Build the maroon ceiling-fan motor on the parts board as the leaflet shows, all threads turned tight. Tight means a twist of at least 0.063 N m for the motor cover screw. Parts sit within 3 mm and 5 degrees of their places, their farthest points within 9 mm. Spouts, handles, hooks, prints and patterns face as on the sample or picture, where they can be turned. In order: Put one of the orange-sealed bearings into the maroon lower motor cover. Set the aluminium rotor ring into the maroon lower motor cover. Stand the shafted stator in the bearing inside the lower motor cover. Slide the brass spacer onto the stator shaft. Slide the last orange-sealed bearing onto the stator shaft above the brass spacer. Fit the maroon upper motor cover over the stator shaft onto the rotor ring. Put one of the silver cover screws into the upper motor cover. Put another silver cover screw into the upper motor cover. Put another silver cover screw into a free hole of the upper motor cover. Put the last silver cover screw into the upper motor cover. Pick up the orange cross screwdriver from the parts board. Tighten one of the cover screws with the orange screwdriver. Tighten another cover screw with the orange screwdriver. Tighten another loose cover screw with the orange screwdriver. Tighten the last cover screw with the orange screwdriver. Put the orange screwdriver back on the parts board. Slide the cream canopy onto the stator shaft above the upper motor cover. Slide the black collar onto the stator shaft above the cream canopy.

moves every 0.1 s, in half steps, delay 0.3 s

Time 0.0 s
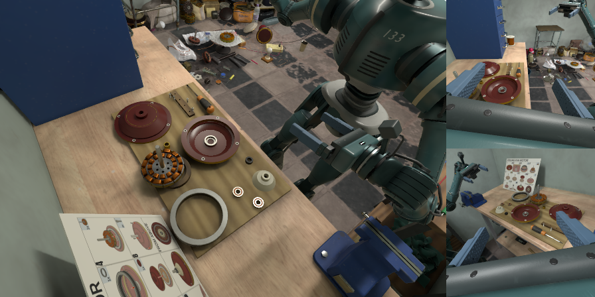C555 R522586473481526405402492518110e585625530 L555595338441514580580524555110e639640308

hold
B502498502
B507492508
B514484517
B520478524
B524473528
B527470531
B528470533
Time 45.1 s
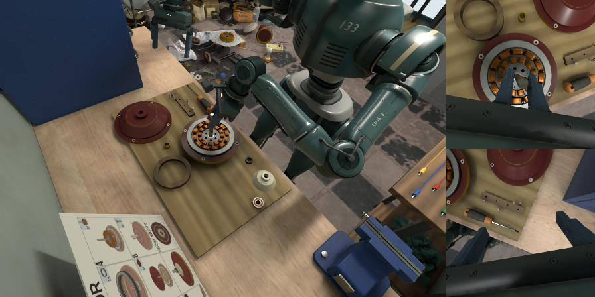C555 R463623435488594468406500535110e499589519 L499637370457590498494499600021e576611323

hold
L500504500
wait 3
R500480498 L500480498500500500523
R501460490498504500460 L508460499
R500466456498510500460 L537454496498504498500
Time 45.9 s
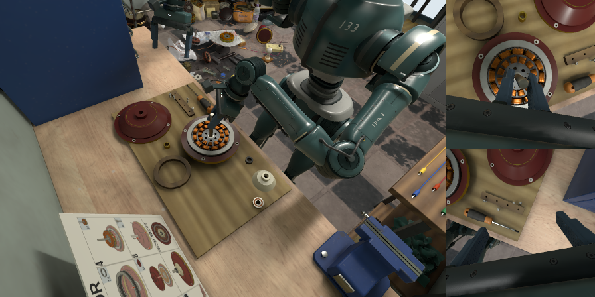C555 R463623434488594468406500535110e499589519 L499638370457590498494499600021e576612323

R502484422498512502460 L566458486
R501508404498514502460 L580464466500504496500
R502526400496514502460 L581470448500506496500
R502534400496512502464 L573480433500506496500
R502536402498512502500 L566488422501506494500
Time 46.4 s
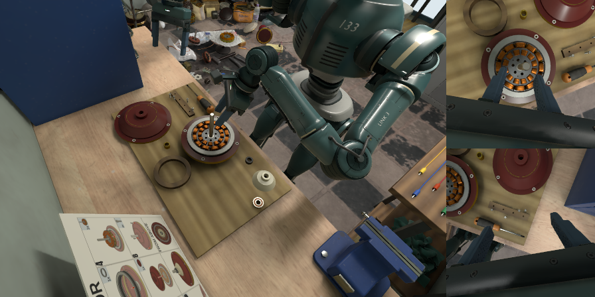C555 R463617425486593467409500540089e493590510 L507629369458591498496500600044e578608319

R502538402498512502500 L559492415501506494500
R501538404496512502500 L555496411498504496500
R501538404496512502500 L553498411498504496500
R501540404496512504500 L553498411500504496500
R501548408498512504500 L551498411500504496500
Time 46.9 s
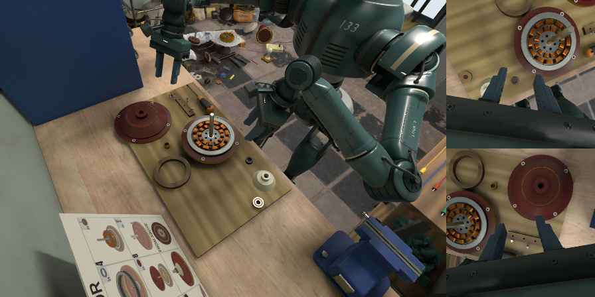C555 R463626397481592467414500551044e485596486 L526624350461592501501500600044e600605306

R500556416496512502500 L551498413500506496500
R501564432496512502500 L548498418498506496500
R501568452498510502500 L541498430498504496500
R499558474498508502500 L529498449
R497542490498506502500 L517500468
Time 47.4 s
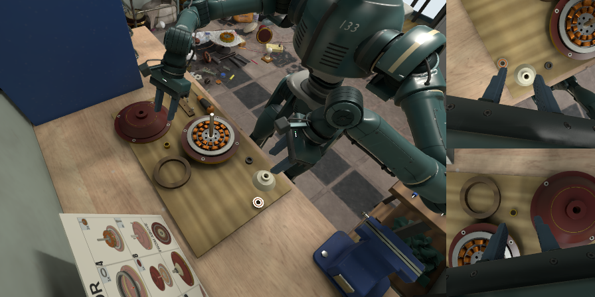C555 R464639371475591467421500561044e485602463 L541623325464593502506500600044e626601301

R498524498 L508500485
R500510500 L502500496
hold
hold
hold
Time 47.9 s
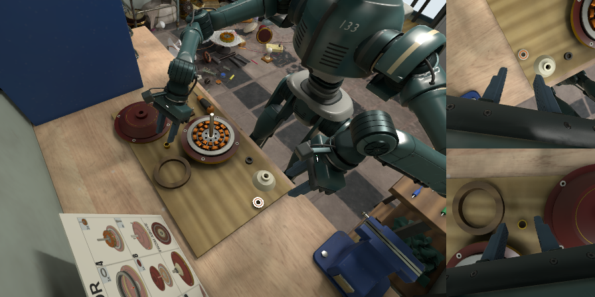C555 R464652364472590468425500566044e487608456 L548622312466594502508500600044e637598301

R500516502
R502530502
R502532502
R502526500
R502518500
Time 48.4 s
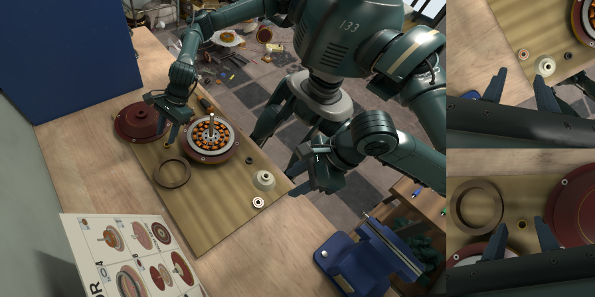C555 R464655364472590468425500566044e488609456 L548622312466594502507500600044e637598301

hold
R500502500
hold
hold
hold
R500508500
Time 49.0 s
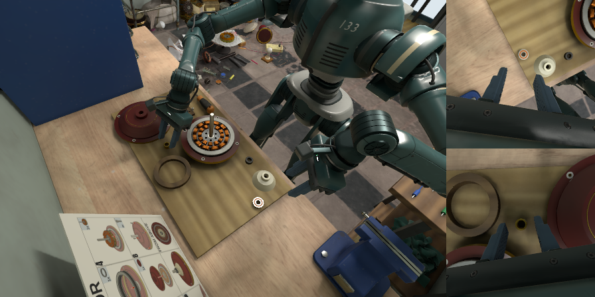C555 R464660364472590468425500566044e488612457 L548622312466594502507500600044e637598301

R500516500
R500520500
R500516500
hold
R502502500
R500500500500500500466
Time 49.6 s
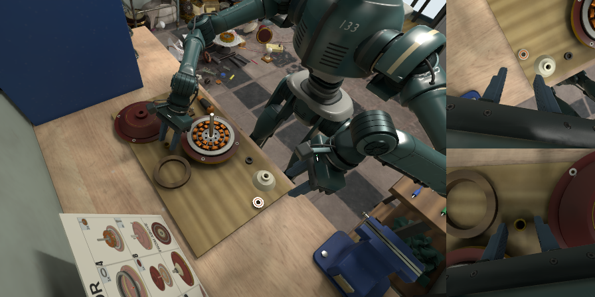C555 R464663365472590468425500566044e489613457 L548622312466594502507500600044e637598301

hold
R500500500
hold
hold
hold
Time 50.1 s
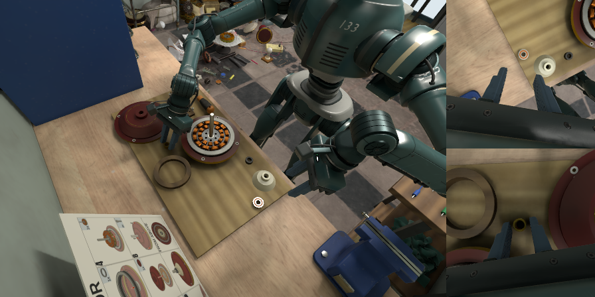C555 R464664365472590468425500566026e489613457 L548623312466594502507500600044e637598301

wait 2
R502480500
R508458501500498500500
R522438504500496500500
R539426508500494500500e487468511
R553420511500492500500e487464511
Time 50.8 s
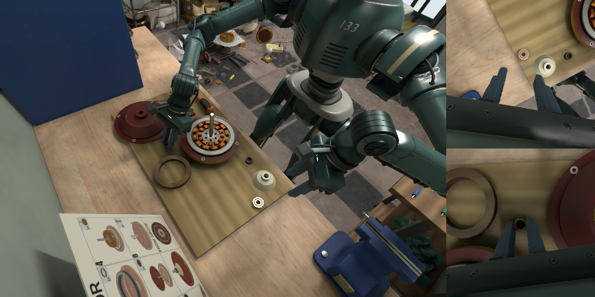C555 R465662365472590468425500566019e489613457 L548623312466594502507500600044e637598301

R561422512502490500500
R563426510502490500500
R565428510500490500500
R569430513500490498500
R569432513500490498500
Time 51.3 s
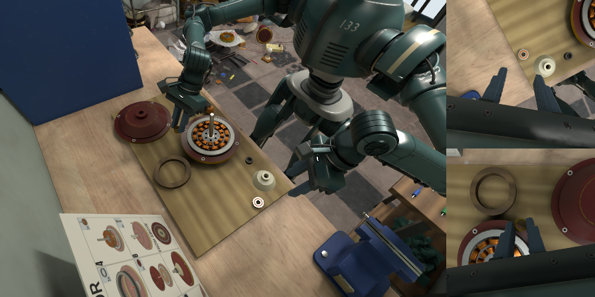C555 R476642367473590466421500561019e486605459 L548622312466594502507500600044e637598301

R569448511500490500500
R563466510500490500500
R542494506500492500500
R520516502
R506518501502498498500
